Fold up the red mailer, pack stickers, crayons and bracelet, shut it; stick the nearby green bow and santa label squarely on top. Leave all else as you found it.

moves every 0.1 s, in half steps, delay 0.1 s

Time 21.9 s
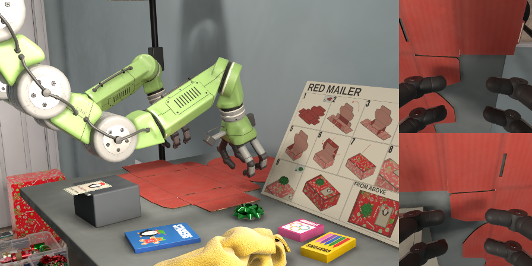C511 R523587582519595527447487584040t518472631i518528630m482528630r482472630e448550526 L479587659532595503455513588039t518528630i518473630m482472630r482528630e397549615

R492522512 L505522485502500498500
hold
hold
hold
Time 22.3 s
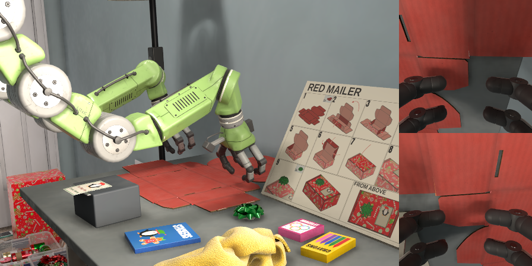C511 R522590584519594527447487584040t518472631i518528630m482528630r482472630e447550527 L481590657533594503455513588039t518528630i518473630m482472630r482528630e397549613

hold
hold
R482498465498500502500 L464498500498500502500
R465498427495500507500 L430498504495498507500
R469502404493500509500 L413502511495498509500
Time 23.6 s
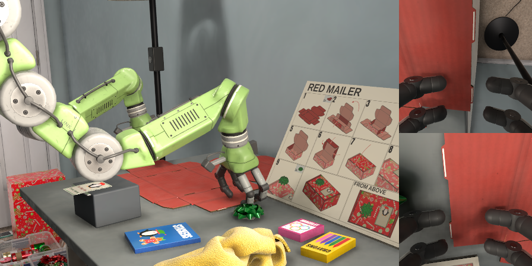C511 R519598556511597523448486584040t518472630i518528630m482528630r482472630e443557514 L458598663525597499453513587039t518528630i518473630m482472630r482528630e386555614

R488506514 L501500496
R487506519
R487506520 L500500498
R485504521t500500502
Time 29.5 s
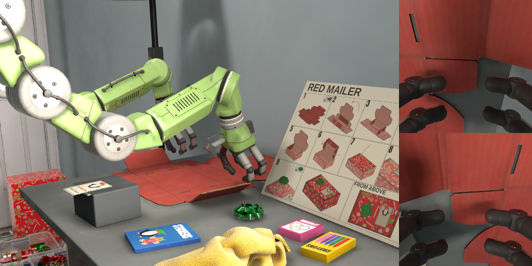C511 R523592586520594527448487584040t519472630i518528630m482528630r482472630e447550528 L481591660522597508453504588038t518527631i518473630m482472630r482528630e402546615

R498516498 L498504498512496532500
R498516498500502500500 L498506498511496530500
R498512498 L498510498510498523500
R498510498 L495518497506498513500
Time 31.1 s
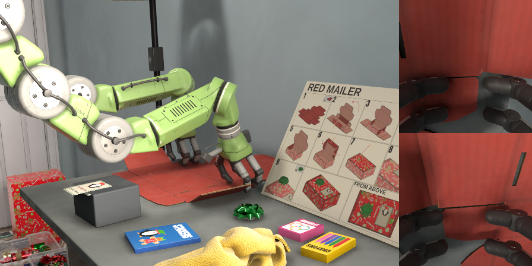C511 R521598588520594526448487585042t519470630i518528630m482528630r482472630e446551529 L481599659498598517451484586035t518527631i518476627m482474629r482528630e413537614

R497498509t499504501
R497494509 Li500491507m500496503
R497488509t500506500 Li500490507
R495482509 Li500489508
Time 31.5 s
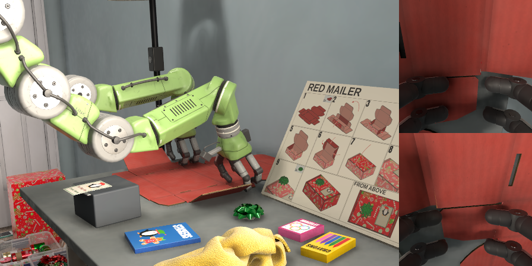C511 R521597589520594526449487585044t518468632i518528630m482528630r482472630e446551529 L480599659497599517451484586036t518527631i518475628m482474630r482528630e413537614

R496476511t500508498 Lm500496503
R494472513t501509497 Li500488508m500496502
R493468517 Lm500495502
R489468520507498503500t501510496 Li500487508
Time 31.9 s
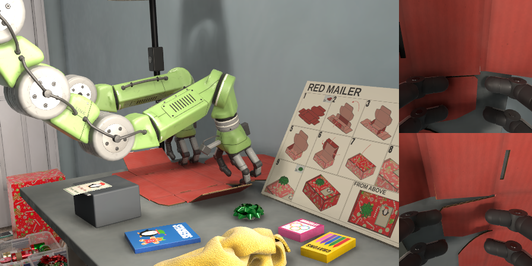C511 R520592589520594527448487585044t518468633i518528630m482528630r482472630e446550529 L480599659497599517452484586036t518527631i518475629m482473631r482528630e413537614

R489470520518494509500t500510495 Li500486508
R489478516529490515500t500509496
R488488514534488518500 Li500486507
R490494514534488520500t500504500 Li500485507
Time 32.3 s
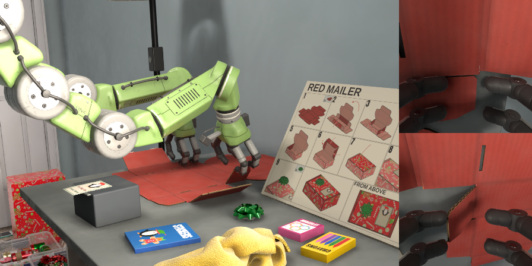C511 R518587593512591540445472579036t519477628i518528630m482528630r482472630e448549528 L480598659497599517452484586037t518527631i518474630m482472631r482528630e413537614

R494492513534488518500t500501501 L491524497m500497501
R492494514534488518500t500499501 Li500485507
R491494516534488518500t500498501 Li500485508
R489494520531490517500t500497501
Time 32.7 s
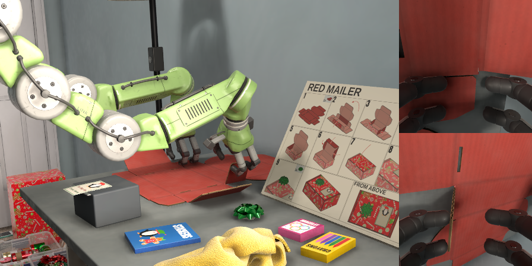C511 R516585596496579561445448565035t519478629i518528630m482528630r482472630e451549524 L480598660497599517452484586038t518527631i518473630m482471631r482528630e413537614

R486494527522492512500t500497502 Li500484507
R482494534t500497501 Lm500499500
R481496540493502497500t500497501 Li500484507
R479506542480508489500t500499500i500497500m500497500r500503500 Li500483507
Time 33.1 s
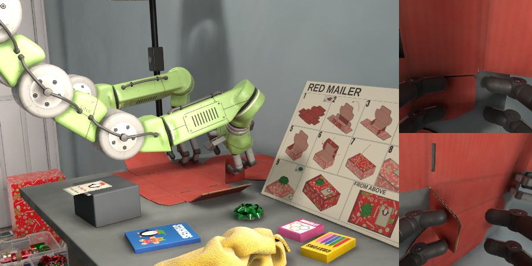C511 R513584601487570570446436555039t519474630i518528630m482528630r482472630e453548523 L480598660497599517452484586038t518527631i518473630m482471631r482528630e413537614

R483518540477510486500i500495500m500495500r500505500 Li500483508
R485528533480508487500
R488532524482506491500i500496500m500496500r500505500 Li500483508m500501500
R489530518489504494500t500506498i500493497m500493497r500507497 Li500482508
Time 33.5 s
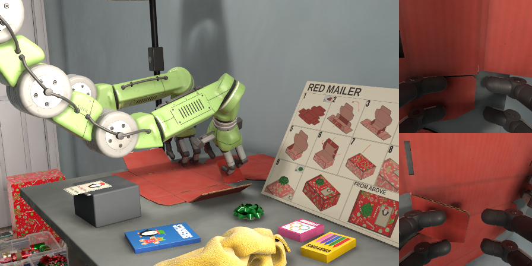C511 R510588609498581558445450567035t519473630i518524630m482524630r482476630e449549529 L480598660497599517452484586038t518527631i518473630m482470631r482528630e413537614

R492526514493504495500t500514495i500482491m500482491r500518491 Lm500502500
R494522511t500521490i500473483m500473483r500526483
R497512507t500518492i500477486m500477486r500523486
Rt500491507i500514509m500514509r500486509
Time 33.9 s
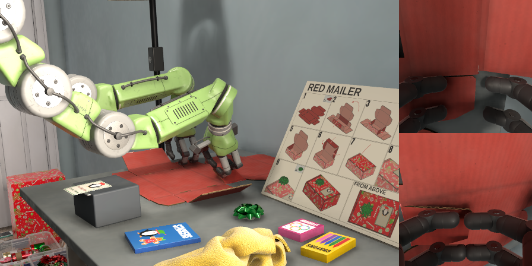C511 R508593611501584555445455570000t519490623i518503620m482506621r482494621e447549531 L480598660497599517452484586038t518527631i518473630m482472631r482528630e413537614

Rt500485509m500515509
Rt500483509i500517509
Rt499489504 Li500481508
Rt499494503
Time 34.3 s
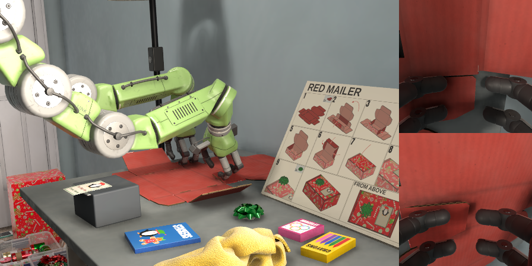C511 R508593611501584555445455570028t519475632i518519630m482520630r482481630e446550531 L480598660497599517452484586038t518527631i518473630m482472631r482528630e413537614

R502504500t499498501
R502506502t500500501
Rt500501500
R500504502t500501500
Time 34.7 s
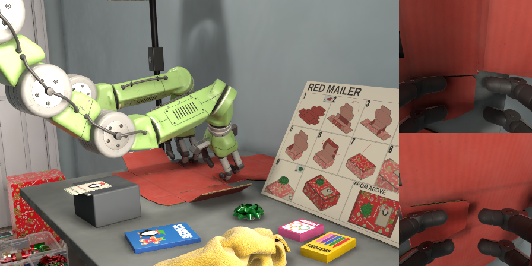C511 R509593611501584555445455570031t518474633i518521631m482521630r482479631e447549531 L480598660497599517452484586038t518527631i518473630m482472631r482528630e413536615

Rt500502499
R500502502500500500500
R500500502498500498500t501502499 Li500481507
R500494500496502499500t501502499
R502482498489504494500t501496500i500506500m500506500r500493500 Li500480507
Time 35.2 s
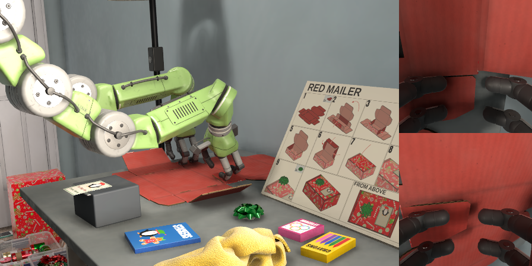C511 R509593611502584553444456571028t518477631i518521631m482521630r482479631e447549532 L480598660497599517452484586038t518527631i518473630m482472631r482528630e413536614

R505468493478508488500t500493500i500507500m500507500
R511464482471512483500t500493500
R521472468468512481500t500495500
R522490464465510488500t499500500 L495522493502500498500
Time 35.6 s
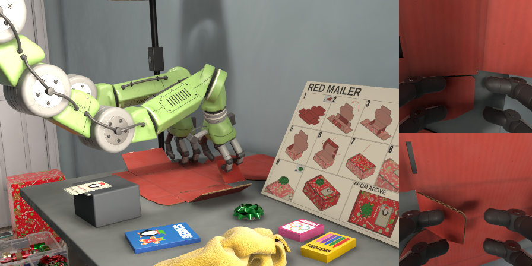C511 R511587608513591539446473580041t519470631i518527631m482527630r482473631e446548535 L480598660497599517452484586039t518527631i518472630m482472631r482528630e413536615

R515506471465508496500t500502500 L495518495498502490500
R510514478464506502500 L497514496495502483500
R506518479464506504500 L497508496494502479500
R505516481464506504500t500501500 L500504498494502479500i500482507
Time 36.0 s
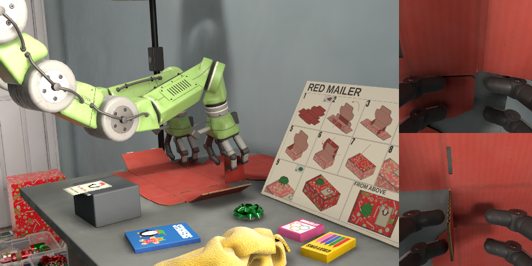C511 R514589602517597515450495586041t519472631i518528631m482528630r482472631e447543540 L480598660506599513452492587042t518527631i518470631m482472631r482528630e410540615

R504518479465506506500 L500504498494502479500
R505518483468504505500 L502502498494502479500i500489504
R504522485478502504500 L502500498494504477500i500494503
R500524490488502500500 L502498500494504479500i500498502
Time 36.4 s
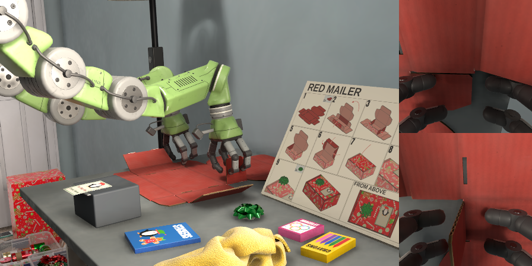C511 R515593597513599491453514587040t519472631i518528631m482528630r482472631e452533548 L481597660521597507453504588051t518527631i518460635m482472631r482528630e404545615

R499526492 L502494500494502479500i500503501
R495524497 L502496498495502485500i500506499
R495522495 L498500498i500511495
R493518495 L499506496i500510495
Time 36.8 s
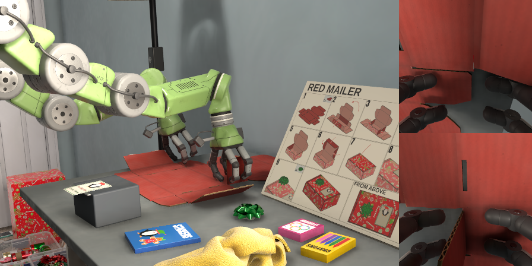C511 R515598597513598487453517587039t519472631i518527630m482528630r482472631e453532549 L482597660533594503456513589048t518527631i518463635m482472631r482528630e398549615

R493522493 L500510498i500507496
R493524493 L503508493t500501499
R494522491i500503504 L506506487
Ri500504505m500502502 L509504480t500501500i500501500
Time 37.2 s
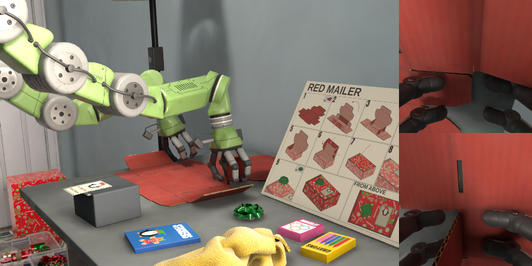C511 R515599597513598489454516587037t519472631i518525627m482526629r482472631e453532549 L482598660533594503456513589040t518527630i518471631m482472631r482528630e398549615

Ri500506506 L509504480
L507504484t500500501
Ri500507507m500503503
Ri500508507 L503500493
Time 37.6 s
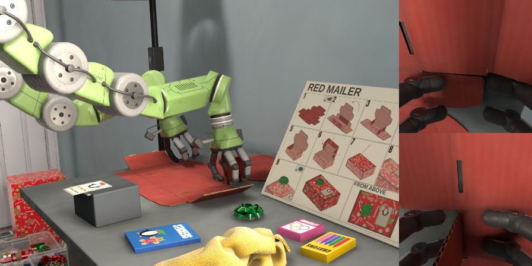C511 R515599597513599489453516587037t519472631i518525627m482526630r482472631e453532549 L484598657533594503456512589040t518528630i518472631m482472631r482528630e399549613

R494522491m500503503 L501494496
Ri500509508 L501490496t500499501
Ri500510508 L502484498
Rm500504502 L504480497
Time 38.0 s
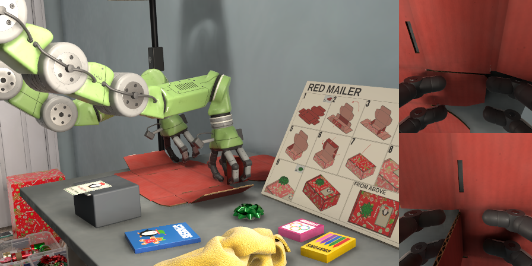C511 R515599597513599490453515587037t519472631i518525628m482527630r482472631e453532549 L484596656533594503456513589040t518528631i518472631m482472631r482528630e399549613

Ri500511508 L505476495
Ri500512508m500504502 L503480495
L501490496
Ri500513508m500504502
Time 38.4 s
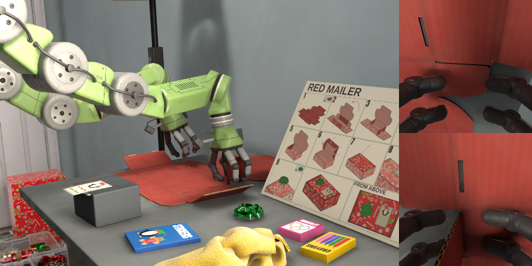C511 R515599597513599490453515587037t519473631i518525629m482527631r482472631e453531549 L484592655533594503456513589039t518527631i518472631m482472631r482528630e400548613

Ri500513508
Ri500514508m500504501
hold
Ri500515508m500504501
Rm500504501 L502502502
Ri500516509
hold
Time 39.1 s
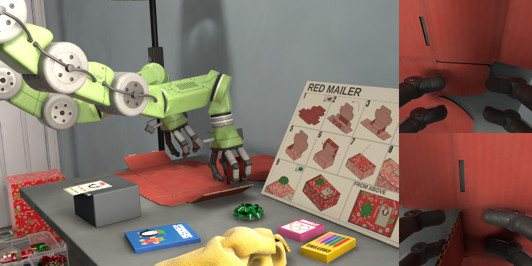C511 R515599597513599490453515587038t519472631i518526629m482529631r482472631e453531549 L484592655533594503456513589039t518527631i518472631m482472631r482528630e400548613

Ri500516509
Ri500517509m500502501
L502498498
Ri500517508m500501501 L503488493498500498500
Ri500518508 L507476491495502497500
Rm500500501 L506472489484506491500
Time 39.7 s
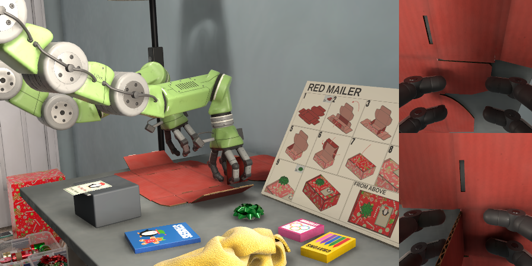C511 R515599597512599490453515587038t519472631i518526630m482530631r482472631e453531549 L485591655534594502456514589039t518527631i518472631m482472631r482528630e400548613

Rm500499500 L506476489473510486500
L504486489469512483500
Ri500519508 L505490491466512482500
Rm500499500 L504496489466512482500
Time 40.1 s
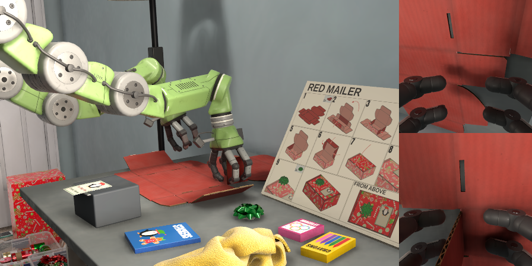C511 R515599597512599490453515587038t519472631i518526630m482529631r482472631e453531549 L486586652543589483465534587039t518527631i518472631m482472631r482528630e399546617

L506496487466512482500
L507496483466512482500
Ri500520508 L511494480469512483500
L516494473478508488500
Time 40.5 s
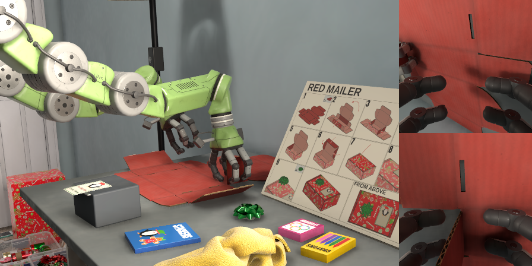C511 R515599597512599490453515587038t519472631i518526630m482528631r482472631e453531549 L487585649550577462477555580039t518527631i518472631m482472631r482528630e398545622

L518494466
Ri500521508 L522500462507498505500
L524506461518494511500t500497500i500503500m500503500r500497500
L522518466522490512500t500495500i500505500m500505500r500495500
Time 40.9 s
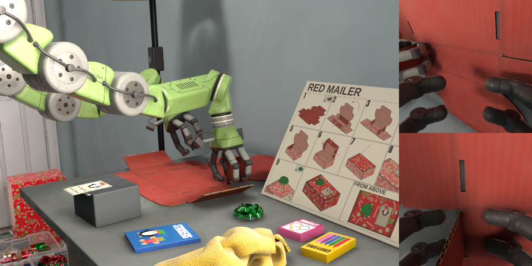C511 R515599597512599489453515587038t519472631i518526630m482528631r482472631e453531549 L492584641552574456480560577039t518527631i518472631m482473631r482528630e399544622

L519528470522492512500i500505500m500505500
L516532477518494509500i500504500m500504500r500496501
L513528481511496506500t500498500
Ri500521508 L508526486507496505500t500500499i500504499m500504499r500497499
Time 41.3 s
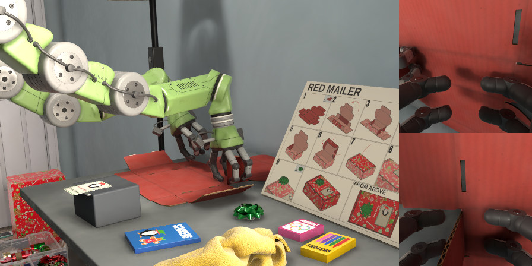C511 R515599597512599490453515587039t519472631i518527630m482528631r482472631e453531549 L495590636548583470472547584029t518522631i518478631m482478631r482522631e401547615

L505520491505498503500i500501500m500501500r500499500
L501510496505498503500t500499499i500503499m500503499r500496499
Ri500521508 L500494500509496503500t500502500i500496500m500495500r500504500
Ri500522508 L499474506518494509500t500506500i500492500m500492500r500508500
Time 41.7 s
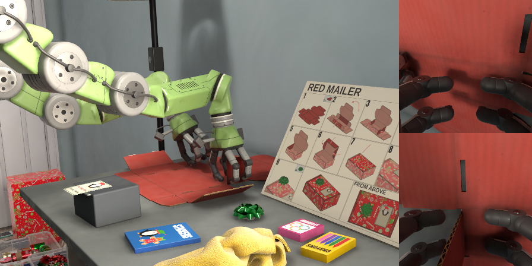C511 R515599597512599490453515587039t519472631i518527630m482528631r482472631e453531549 L496593634546585474469543585026t518522630i518480630m482480630r482520630e401548612

Ri500522508 L494464513527490516500r500508500
Ri500522507 L489466528531488517500
R493524493 L480476538529488517500
R493516495504500497500 L465464532517494517500
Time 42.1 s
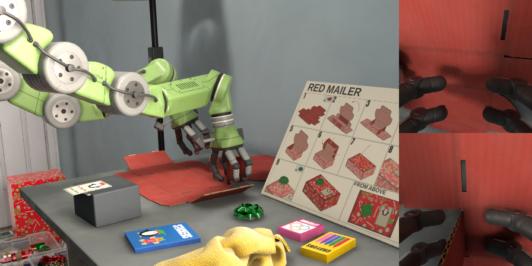C511 R515599597512599490453515587040t519472631i518528630m482528631r482472631e453531549 L494587639539592493460524588040t518528630i518472630m482472631r482528630e403547610

R496504499514498498500 L454450518505500515500
R496492501520498497500 L447456501500514514500
R498484502520498497500i500518506 L447470485502528512500
R500480502520498499500i500509503 L449484472504538510500
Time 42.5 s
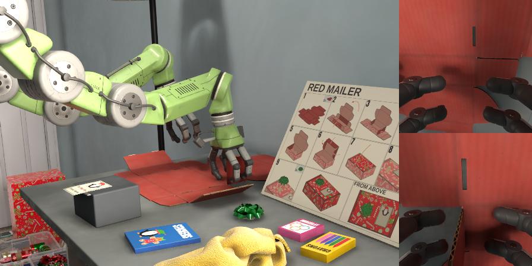C511 R515597597513599500452506587053t519472631i518541635m482528631r482472631e451537545 L484578642529596497462515591040t518528630i518472630m482472631r482528630e402545610

R502474502522498498500i500495499 L449492466504544510500e484512491
R502472502522498498500i500484495 L449496462504548510500e486514488
R502474502520498499500t500502500i500490498m500497500r500503500 L449496462506548509500
R502482502514498500500t500505500i500491496m500494500r500505500 L451496462506548509500
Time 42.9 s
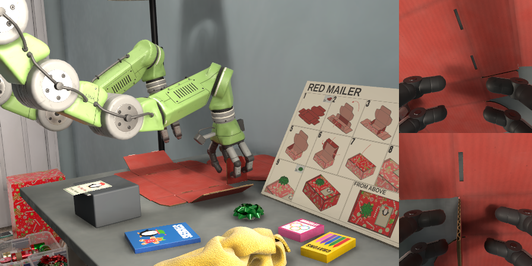C511 R516592598513598515450493587048t519473631i518536634m482528631r482472631e450542540 L474577635522597493491509599040t518528630i518472630m482472631r482528630e398547608

Rt500506500i500494497r500505500 L453500462506546509500
Rm500494500r500505500e502500500 L455502461507546507500e474492476
Rt500501500i500496499m500494500r500505500e502502502 L456504459509546507500e467490473
Ri500495500m500494500r500505500 L458506459514544502500e464504468
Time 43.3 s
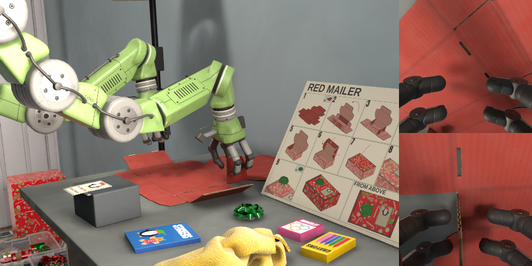C511 R517591599513597520450489586036t519478631i518530631m482522631r482478631e450543538 L464577628515599493523504597040t518528630i518472630m482472631r482528630e393548603

Rt500501500i500495500m500494500r500505500 L463508460520542497500e459520464
Rt500502500i500495500m500494500r500505500 L465510459521540492500e453526464
Rt500503500i500494500m500494500r500505500 L466512459521540492500e449528464
Rt500504500i500495500m500494500r500505500 L468514459523540492500
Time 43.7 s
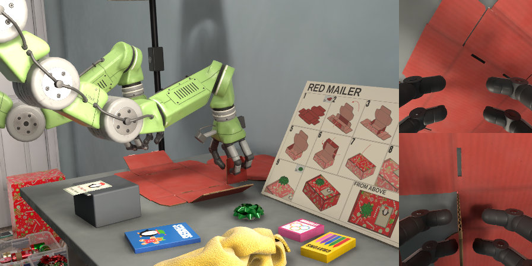C511 R516591599513597520450489586030t519479631i518525631m482515631r482484631e450543538 L458578621516599501547491588040t518528630i518472630m482472631r482528630e383551595

Rt500504500i500495500m500494500r500505500 L468512459523540492500
Rt500504500i500494500m500494500r500505500 L468514459523538492500
Rt500504500i500495500m500494500r500506500 L468514459523538492500
R498498498t500504500i500494500r500506500 L466514459523540492500
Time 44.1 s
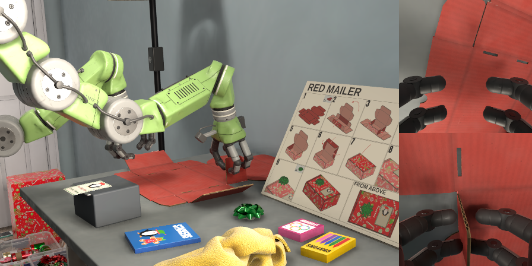C511 R517591599513597519450490586019t519484631i518518631m482508631r482489631e450543538 L452581613524596512569474568040t518528630i518472630m482472631r482528630e371559589

Rt500505499i500494499m500499499r500500499 L469512463521538492500
Rt500505500i500494500 L480508477513524494500
Rt500505500i500495500
Rt500499500i500495500
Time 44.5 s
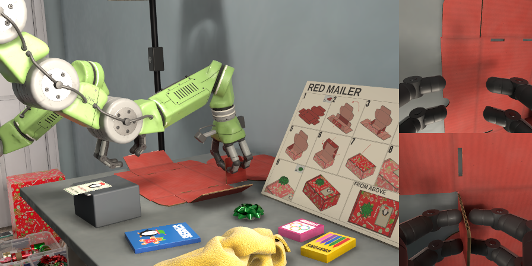C511 R516591599513597519450490586005t519490631i518511631m482507632r482490631e450543538 L446583606534592518581462544040t518528630i518472630m482472631r482528630e360564585

Ri500495500
Rt500502499i500498499m500496498r500503499
Rt500506497i500494496m500492495r500508496
R498498498t500509495i500491493m500488492r500512493 L497498496
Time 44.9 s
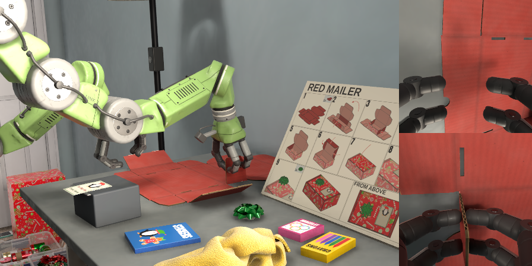C511 R516591599513597519450490586001t519490631i518507631m482506631r482490630e450543538 L446583606533592518581462545040t518528630i518472630m482472631r482528630e359564585

R497496496t500508495i500489492m500487491r500512492 L495498497
Ri500490493m500488492r500512493
R498498498 L498500498
Ri500490494
hold
Rt500503498i500495497m500494497r500506497 L506496511492488503500
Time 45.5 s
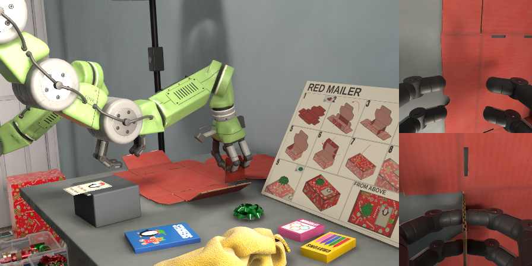C511 R516591598513597519450490586000t519492630i518506630m482506630r482491630e450544538 L446583606533592518581462545040t518528630i518472630m482472631r482528630e359564585

Rt500500499i500499500m500499500r500501500 L521488529481470507500
Rt500499500i500501500m500501500r500499500 L532484545471454509500
Rt500498500i500502500m500502500r500498500 L537482550467448510500
Ri500502499m500502499r500498499 L535482551467448510500
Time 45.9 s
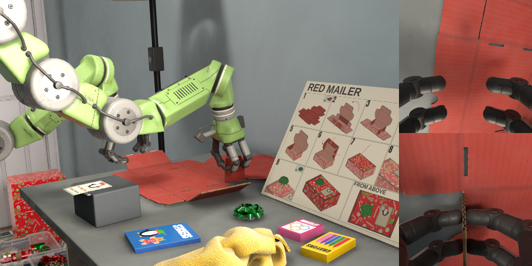C511 R516590598513597520450490586000t519491630i518507630m482507631r482490631e450544538 L450582611527596512572472563040t518528630i518472630m482472631r482528630e368560587

Rt500497500i500503500m500503500r500497500 L533480551469448509500
Rt500492500i500509500m500510500r500492500 L533482551469448509500
Rt500487501i500514500m500515500r500487500 L536486553471448507500
Rt500485501i500516500m500517500r500485500 L539492562476446502500
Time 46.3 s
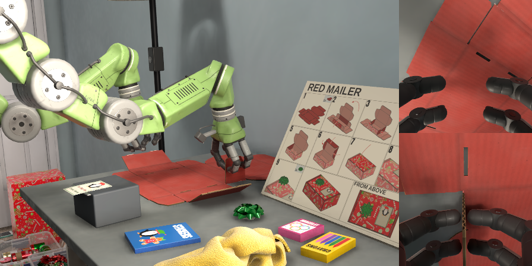C511 R516590598513597520450490586009t519487630i518511630m482511630r482486630e450544538 L457578621517598497544495590040t518528630i518472630m482472631r482528630e382550596

Rt500490501r500490500 L550496577485444495500
Ri500507501 L558500585492442489500
R498498498 L561504591498440486500
Rt500500499 L559506591498440486500
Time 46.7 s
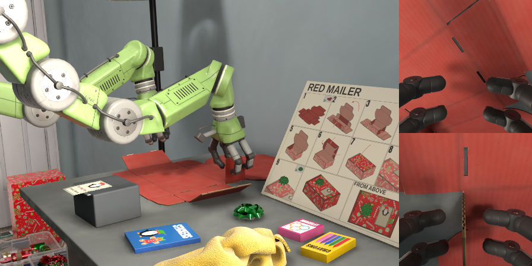C511 R516591598513597520450490586039t519472631i518527630m482527631r482473630e450544538 L467577636521597491506508600040t518528630i518472630m482472631r482528630e391544606

L560506589498440486500
R500498500490502500500 L555514580500448486500
R504498501472504501500 L544530563502460489500
R507496503462504501500 L530546544503474493500
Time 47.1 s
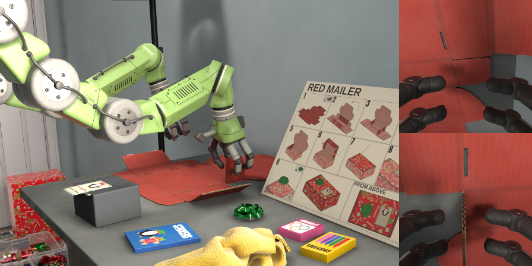C511 R516591598513598517450492586040t519472630i518528631m482528631r482472630e450543539 L480579655531595498466512593040t518528630i518472630m482472631r482528630e399540614

R507496503457504499500 L521558527501488496500
R502506500465504500500 L510556510
R500520498482502499500 L502544502504500497500
R497532496 L499532496
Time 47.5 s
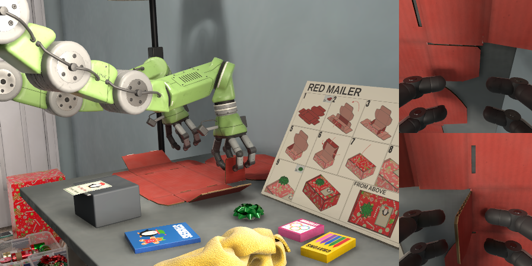C511 R518591599513599489453515587040t519472630i518528631m482528631r482472630e455528550 L485590662533595501456514588040t518528630i518472630m482472631r482528630e401540617

R497530494 L499526494
R497524494 L499522494
R495522495 L499516496
R495518497 L498512498
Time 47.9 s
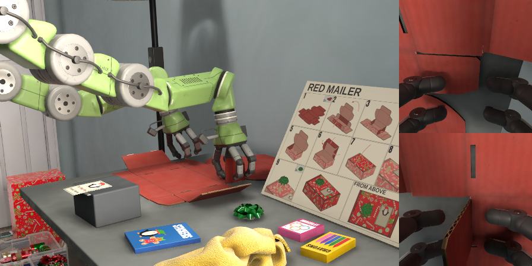C511 R518597598513598487453518586040t519472630i518528631m482528631r482472630e455527552 L485596662533594503456513589040t518528630i518472630m482472631r482528630e401543616

R493522493 L500508498
R492522491 L501506494
Ri500503504 L506506487t500500501
R494520489i500504504 L509506480
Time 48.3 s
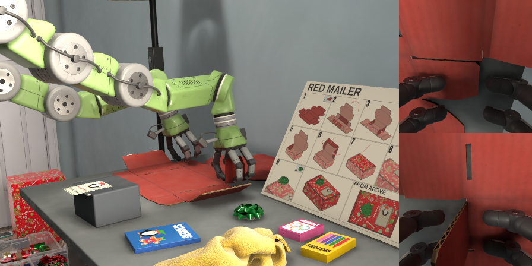C511 R518599599513598488453517587037t519472630i518525627m482527629r482472630e455527552 L485598662534594503456513589040t518528630i518472630m482472631r482528630e401543616

Ri500505505m500502502 L510504478t500500502
Ri500506506 L507504483
Ri500507506m500503502
Ri500508507m500503502 Lt500496501
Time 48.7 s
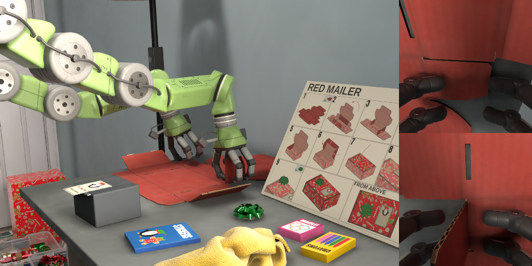C511 R518599599513599489453516587037t519472630i518525627m482526629r482472630e456527552 L486597659533594504456512589043t518531631i518472630m482472631r482528630e401543615

Ri500508507m500504502
Ri500509508m500504503 Lt500495500
Ri500510508 Lt500494500
Ri500510508 Lt500493500
Ri500511507m500504502 L505508491
